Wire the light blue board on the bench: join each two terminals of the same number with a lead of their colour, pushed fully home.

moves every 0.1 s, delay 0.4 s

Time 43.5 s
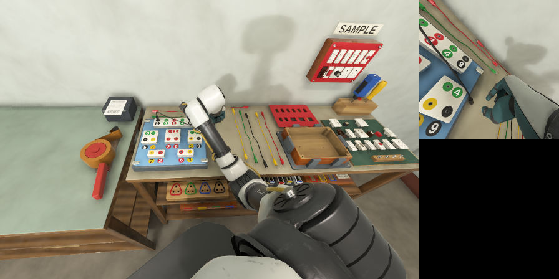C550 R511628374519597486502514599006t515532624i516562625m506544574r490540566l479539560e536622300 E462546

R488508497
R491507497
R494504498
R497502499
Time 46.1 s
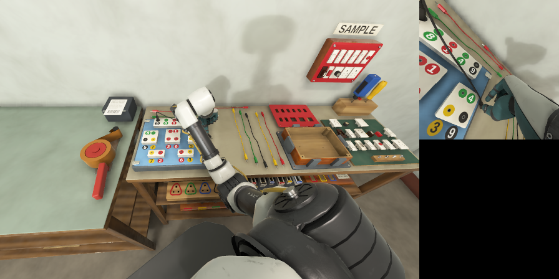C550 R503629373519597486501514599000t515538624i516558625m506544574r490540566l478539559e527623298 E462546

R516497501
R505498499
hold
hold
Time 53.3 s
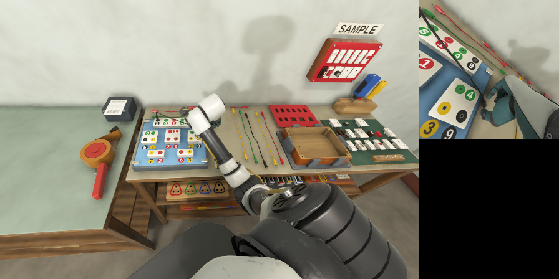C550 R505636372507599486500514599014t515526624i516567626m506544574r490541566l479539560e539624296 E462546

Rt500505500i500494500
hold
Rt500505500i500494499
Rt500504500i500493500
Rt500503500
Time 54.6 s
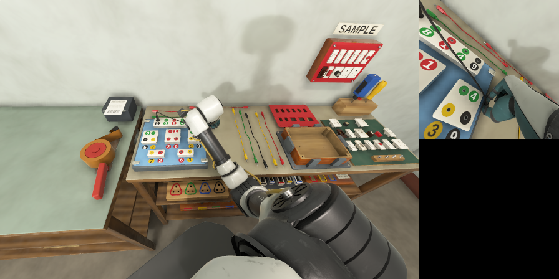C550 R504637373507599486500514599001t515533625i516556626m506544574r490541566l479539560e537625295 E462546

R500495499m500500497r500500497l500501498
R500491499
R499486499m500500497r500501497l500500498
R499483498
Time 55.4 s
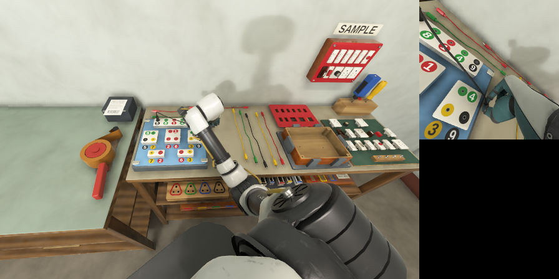C550 R504634373507599486500514599000t515535624i516554626m507544567r490541559l479540554e537624297 E462546

R499497499500499500500
R495489497500496500500
R491481496500492501500
R486476495500484502500
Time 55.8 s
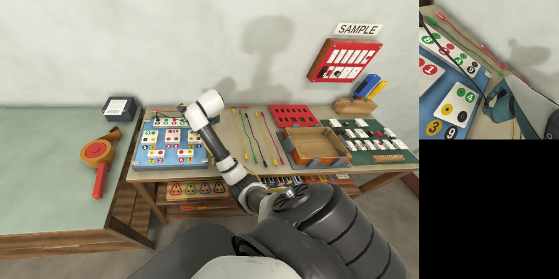C550 R504631372507599486500514599000t515535624i516554626m507545564r490542557l478541552e536623298 E462546

R483475495500478504500
R481474495499474506500
R480474495497474508500
R476473493496475510500
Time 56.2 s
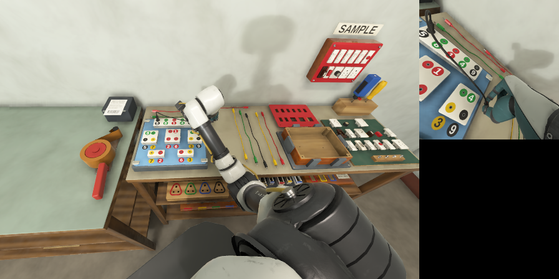C550 R502627372507599487492514599000t515535624i516554626m507545564r490542557l478541552e535623299 E462546

R470473492494476511500
R463477491492476512500
R459482491490477513500
R455488490489478513500
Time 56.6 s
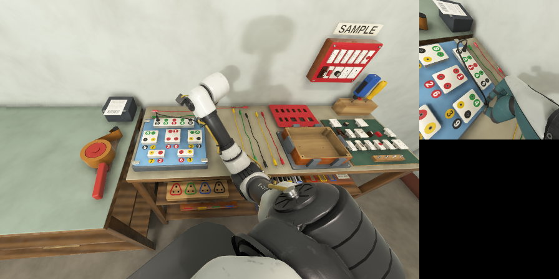C550 R494617370503599486456514589000t515535624i516554626m507545564r490542557l478541552e538618306 E462546

R453492490488478513500
R451495489487479513500
R451498489487480512500
R451506489487480512500
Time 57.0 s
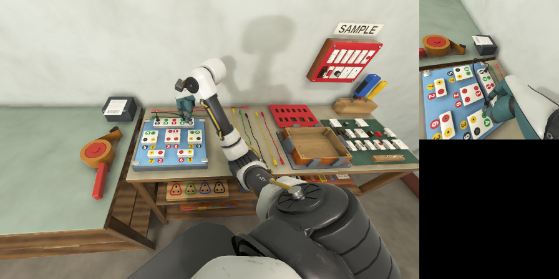C550 R478608366493596474426513566000t515535624i516554626m507545563r490542557l478541552e535612313 E462546

R452513490488481512500
R459521491490486510500
R469524493493490507500
R479523494
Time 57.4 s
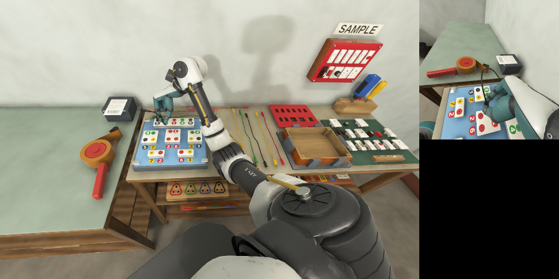C550 R458607361489588453408509538000t515535624i516554626m507545563r490542557l478541552e521606317 E462546

R486517495499498501500
R492510496
hold
hold
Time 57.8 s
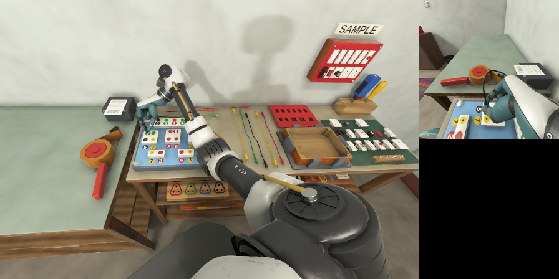C550 R442616358489579439402501518000t515535624i516554626m507545563r490542557l478541552e508601317 E462546

hold
hold
R498500499
R497502500
R497503499
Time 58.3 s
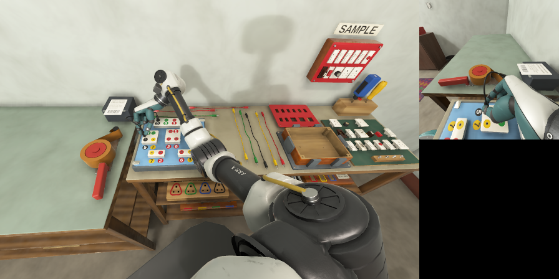C550 R439620357489578439402501518000t515535624i516554626m507545563r490542557l478541552e505601316 E462546

R499504499
R500504499
R500504499
R500502498
R500500498
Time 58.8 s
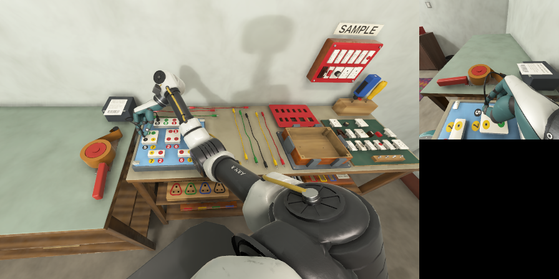C550 R438621357489578439402501518000t515535624i516554626m507545563r490542557l478541552e505601315 E462546

hold
hold
R501501499
R501504499
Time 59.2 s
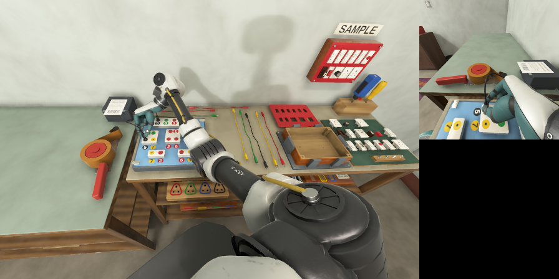C550 R438623357489578439402501518000t515535624i516554626m507545563r490542557l478541552e505601315 E462546

R501505498
R500505498t502525490m500500499r500501499l500501499
R500503498t501518493i503482492m500499502r500500501l500500501
Rt500505498i500498498m500498507r501497503l500500503
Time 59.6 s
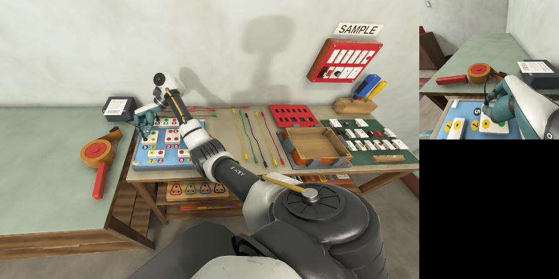C550 R438624357489579439402501518000t515535624i516554626m507545563r490542557l478541552e505601315 E462546

Rt499496500i498508499m500498508r500497507l501497506
Rt499494501i498510500m500499508r500499508l501498506
Rt499494501i498509500m500500502
R500498499501500501500i499504500m500500502
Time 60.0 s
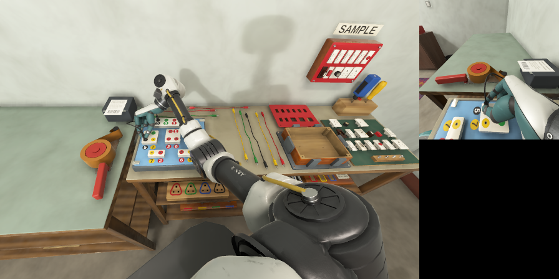C550 R438625357489579439402500518000t516535624i517555626m507545564r490543556l478542551e505601315 E462546

Rt500499500m500501502l500500501
R500496499t500501500i500499500
R501490499t500501500
R502484500
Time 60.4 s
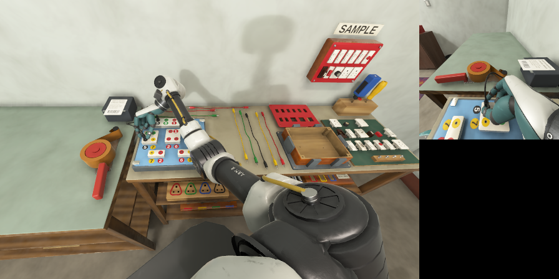C550 R439626357490578439402501518009t515530624i516564625m507543573r490540565l479539558e505602315 E462546

R502487500
hold
hold
hold
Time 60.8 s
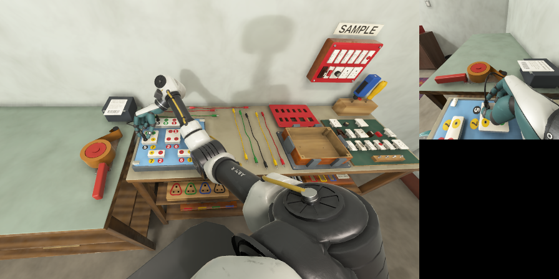C550 R439625357489579439402500518010t515529624i515565625m507544575r490540566l478539559e505602315 E462546

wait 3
R498498497
R497499497t500505500i500496500
R497499497
Rt500505500i500496500
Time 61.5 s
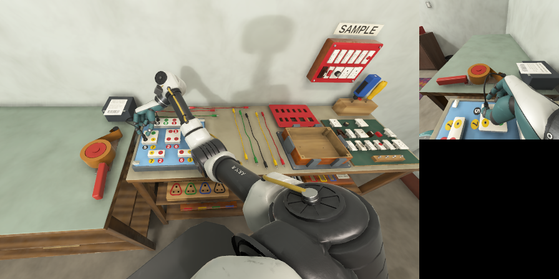C550 R439622358489579439402500518010t515529624i515564625m507544575r490540566l478539559e506601316 E462546

Rt500505500i500496500
Rt500505500i501496500
Rt500501500i501496500
Rt500499499i501496500
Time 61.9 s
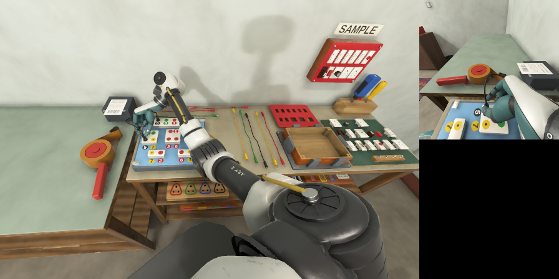C550 R438622357489579439402500518004t515533624i515561625m507544575r490540566l478539559e505601315 E462546

Ri500496500
Rt500499500i500495500
Rt500503499i500498499m500500499
Rt500506499i501496498m500500497r500500498l501500498
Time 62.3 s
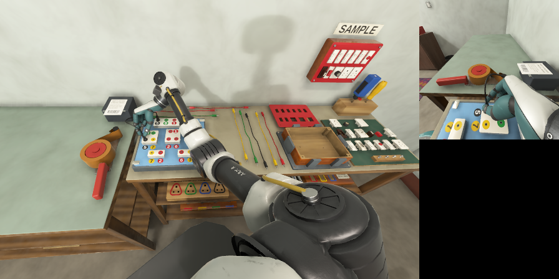C550 R438622357489579439402500518000t515536625i516557625m507544575r490540566l478539559e505601315 E462546

Rt500507499r500500497
Rm500500497l500500497
Rm500500497r500500497
Rm500500497r500501498l500501498
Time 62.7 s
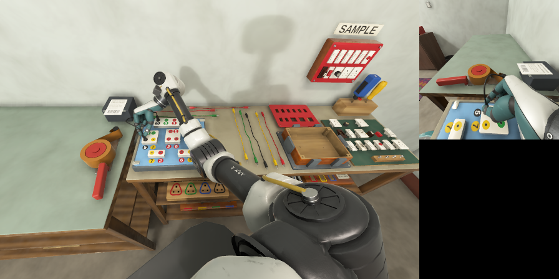C550 R438622357489579439402500518000t515535624i516554625m507544574r490540566l478539559e505601315 E462546

hold
Rt500506498i500495498m500500498r500501499
R500499499r500501498l500500499
R501501499i501494498m500500498
R501503499l500500499
R501504499t500507498i501493498r500500499
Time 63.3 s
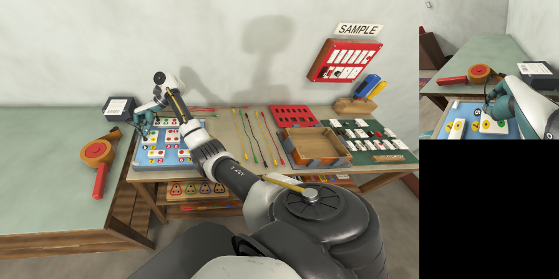C550 R438622357489579439402500518000t515537625i517555625m507544569r490541561l479540555e505601315 E462546

R501506500i501492498m500500498r500501498l500501498
R502507500t500508497i502491497
R502508500t499509497i501490496m500501498r500501498l500501498
R501510499t499510497m500501498
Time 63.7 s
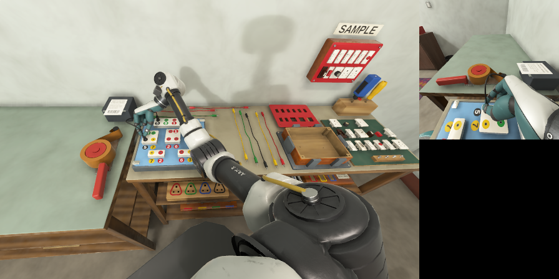C550 R438622357489579440402500518000t516538624i516555625m507544567r490542560l478540554e505601315 E462546

R501511499i501490497r499501498
Rt497507498i501494498r499500499
Rm500499501r500499501l501500501
hold
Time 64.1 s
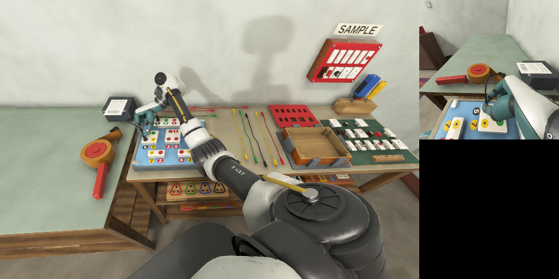C550 R438623359488579440402499518000t518538624i517554625m507544565r490543558l478541552e505601316 E462546

hold
R501504499m500500502r500500501l500499501
R501501499
R500499499
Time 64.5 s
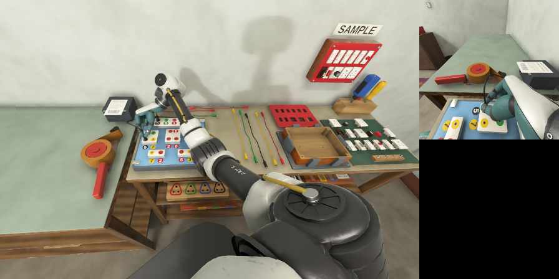C550 R438624359488579439402499518000t519536625i517553625m507545564r490542557l478542552e505601317 E462546

R500497499t497509497i501493498m500500499
R500497499r500500499l500501499
R500497499i501494498m500500498
Rt498506498i501497498m500500501r500500501l501500501
Rt498500499i500503499m500498504r500498503l500500503
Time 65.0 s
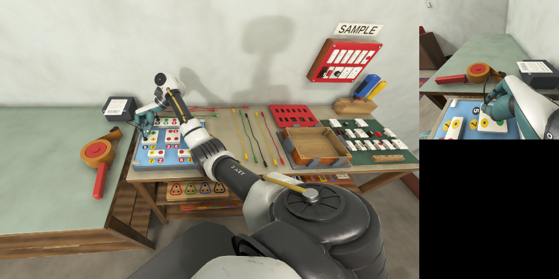C550 R439624358489579439402500518000t518536625i517553625m507544566r490542558l478541553e505601316 E462546

Rt498496500i499507500m499499508r500498506l500499504
Rt498496500i498507501m499500505r500500504
Rm500501504r500500504
R500497499m500500502l500500502
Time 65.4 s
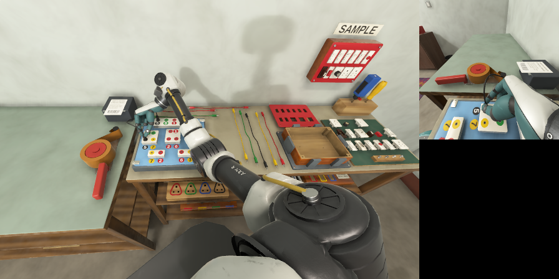C550 R439624358489579439402500518000t517536624i517554625m507544566r490542559l478541553e505601316 E462546

R501489503i500501500m500500502r500500502
R503480509
R508470515502500500500r500500501l501499502
R515465517506499501500
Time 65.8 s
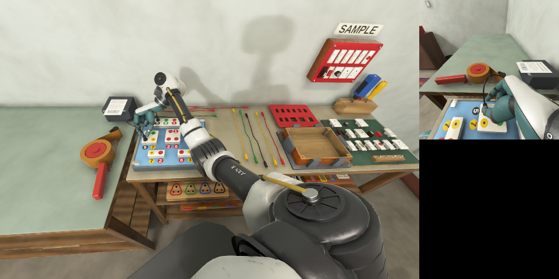C550 R439623358489579439402500518005t515532624i515561626m506544573r490540564l478540557e505601316 E462546

R526459519511498502500l501499501
R536459520514497502500
R545464522517496501500
R551472525519496501500
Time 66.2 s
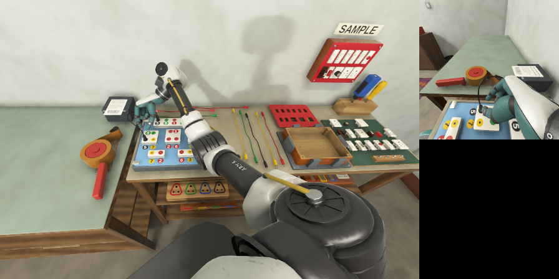C550 R441615363489580441402499518005t515532624i516562626m506544574r490540566l478540559e505596319 E462546

R554483526519497501500
R557492527519497501500
R557497527519498500500
R558497528519498499500
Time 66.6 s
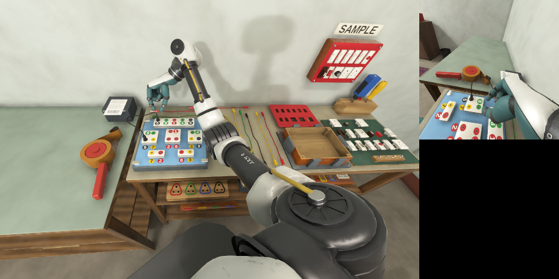C550 R457600373489591459401494512005t515532624i516562626m506544574r490540566l479539560e513592325 E462546

R556498527519497499500
R556498527519497499500
R556499527520498499500
R558499527520498499500
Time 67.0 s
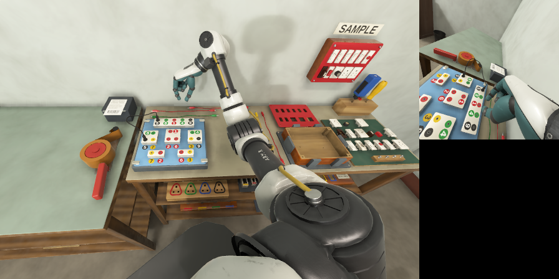C550 R480598387489598486401490507005t515532624i516562626m506544574r490540566l479539560e531591329 E462546

R557503526519498498500
R555510526519498497500
R547525523518498497500
R542539520518498497500
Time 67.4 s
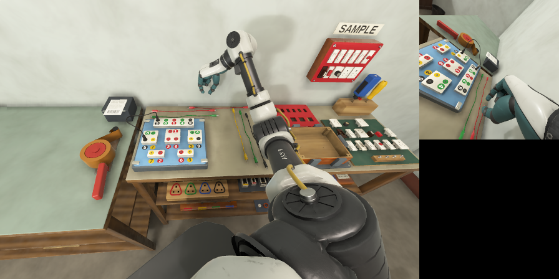C550 R504598400490599513400490500005t515532624i516562626m506544574r490540566l479539560e551588329 E462546

R532548514516498497500
R526550511515498497500
R520545508512498498500
R517538507509499498500
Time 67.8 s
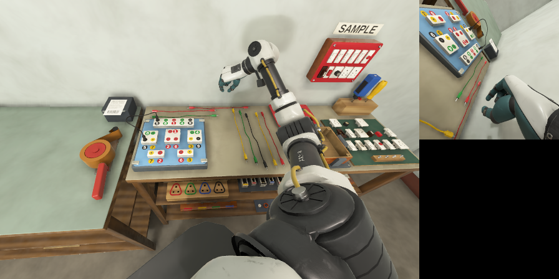C550 R526605412493592539400494495005t515532624i516562626m506544574r490540566l479539560e569584325 E462546

R512530505505500499500
R508521503
R504510500
hold
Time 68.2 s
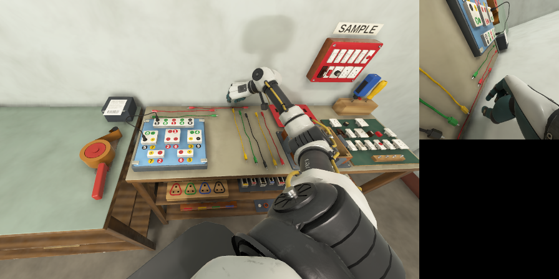C550 R536625418494583555400499491005t515532624i516562626m506544574r490540566l479539560e577587318 E462546

R500498498
hold
hold
hold
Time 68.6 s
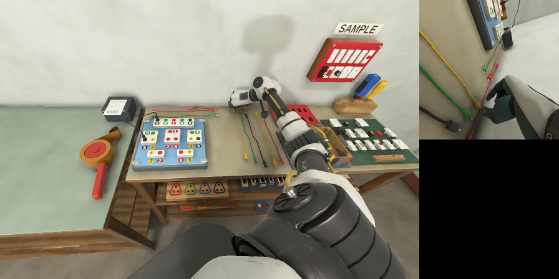C550 R540633420495581558400500491005t515532624i516562626m506544574r490540566l479539560e576590317 E462546

hold
R500502496508500501500
R500506492515500502500
R501508490518501503500
R500507490518501504500
R500508491518500504500
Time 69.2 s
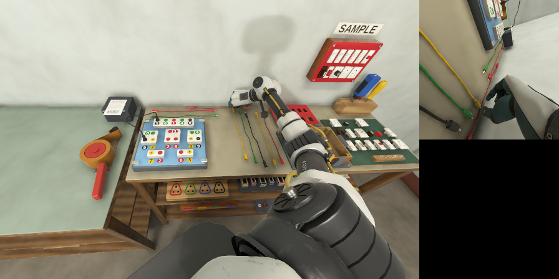C550 R540633420495581559400500491005t515532624i516562626m506544574r490540566l479539560e576590317 E462546

R500509492517500503500t500501500i500499500
R501509495511501502500t501505499i501495499m500500499r500500499l500500499
R500508498t500504500i500496500m500500501r499500500l500499500
R499506499t500503499i500497499m500500499r500500499l500500499
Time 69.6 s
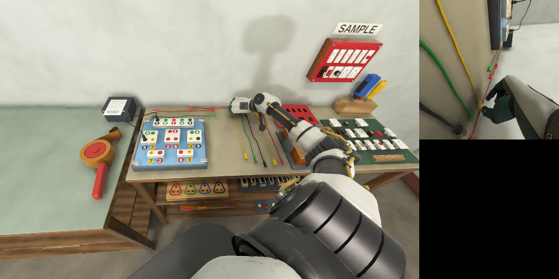C550 R540637417492563577400497492005t515532624i516562626m506544574r490540566l479539560e587587310 E462546

R498504499t500501500i500499500m500500501r500500501l500500501
R498500502t500503499i500497499m500500499r500500499l500501500
R498499504t501504499i500496499m500500497r500500497l500501498
hold
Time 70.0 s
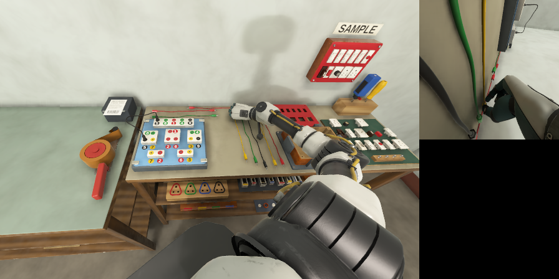C550 R540641416491552585400496492000t515536624i516558625m506543574r490540566l479539559e590587306 E462546

R499499501t501502500i500498500m500500497r500500497l501500497
Rm500500497r500501497l500500498
Rm500500497l500500498
Rt501503499i501497499m500500497r500501498l500501498
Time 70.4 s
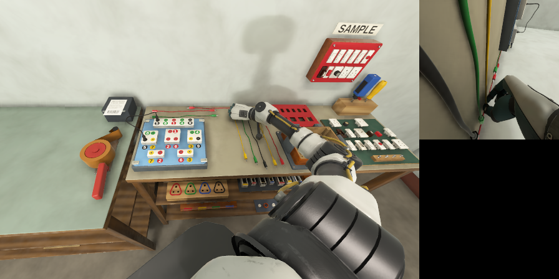C550 R540642418491552585400496492000t515538623i516555624m506544572r490540564l478540558e588590307 E462546

R500499499499500500500t501504499
R500499499498500499500
R500496500494500499500
R499493500487500499500
R499487500485500499500t500502499i500497499
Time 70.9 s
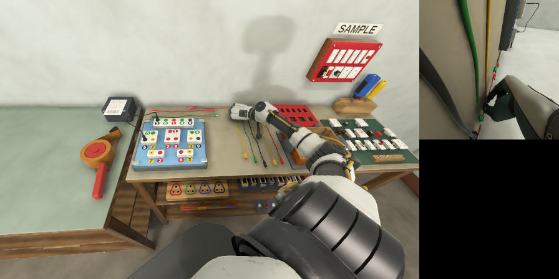C550 R540642418491553585400496492000t515538624i516555625m506544568r490541560l478540554e588590307 E462546

R500482500488500499500
R500483499494500499500m500500501
R500490499497500499500
Rr500500501l501499501
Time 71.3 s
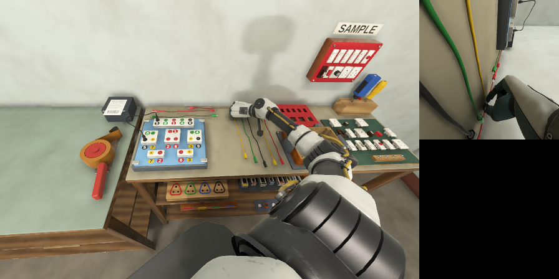C550 R540641418491563577400496492000t515538624i517555625m506544567r490541560l478541554e587590308 E462546

hold
hold
R494491494501498500500
R488483490502494501500
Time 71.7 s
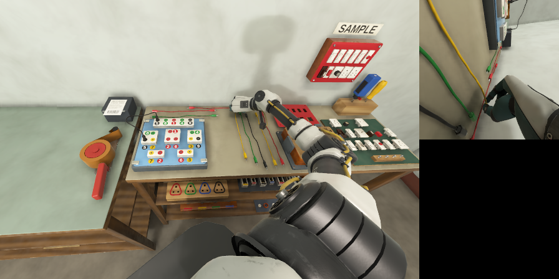C550 R540636418492570571400496493000t515538623i516555625m506544568r490541560l478541554e586588311 E462546

R485476487504488502500
R483473486506482503500
R481471485509478504500
R479471485512477506500
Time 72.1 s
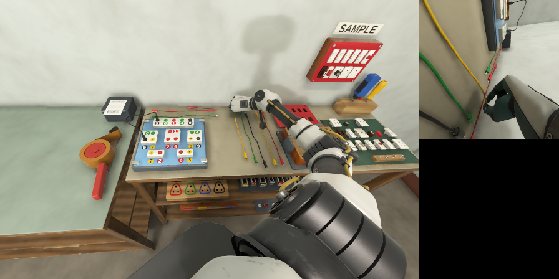C550 R538635417490569572401496491000t515538623i516555625m506544568r490541561l479540555e586587310 E462546

R474472482514478507500
R468475479514479507500t501503499r500500499
R459482475510482505500t501504499i501496499m500500499l500501499
R451490474505486503500i501497499
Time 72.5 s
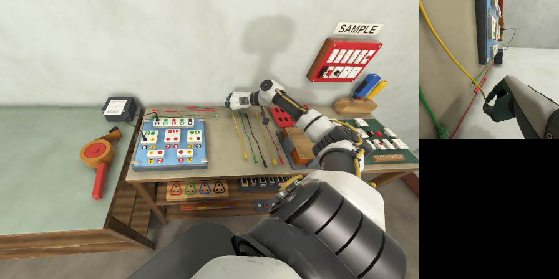C550 R530624412468561573407494464000t515538623i516555625m506544568r490541561l479540555e590580312 E462546

R448500476499491499500t500502500
R449507482494495495500
R456511493489499492500i500498499m500500501l500499500
R465514503487502490500
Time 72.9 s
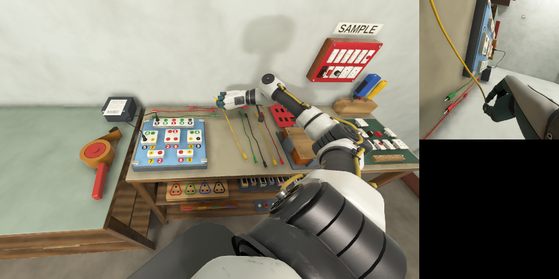C550 R514615403444545569421495439000t515538623i517555625m506544567r490541560l479540555e589579313 E462546

R475519510485504486500
R482523512484506483500r500500501
R488525509485506483500
R493526505487505485500t500503499i500497499
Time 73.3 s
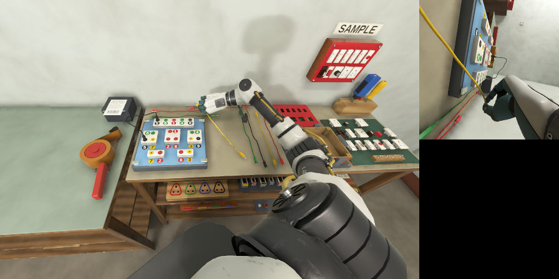C550 R495619397444556561424494435000t515538624i517555625m507544568r490541560l479540554e577594314 E462546

R497522502492503490500t500504499m500500499r499501499
R498516501t501505499i501496499l500501500
R500508500t501504499l500501499
R501502499t500502499i500498499l501500500
